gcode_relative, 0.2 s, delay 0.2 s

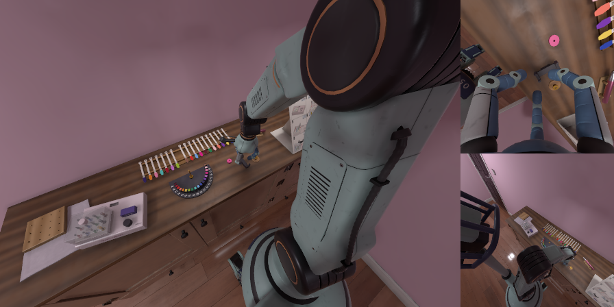R 355 -90 104, 9 1 -100, 48 -88 4, 41, tips 0 -28 146, 25 15 147, -25 14 146. Base. Head -31 52. Camera 36 170 645, 53 -32 -78, -52 -85 0

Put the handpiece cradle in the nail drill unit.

G91 G1 X0.6 Y-1.8 Z-8.5 A0.0 B0.0 C0.0 S40.9
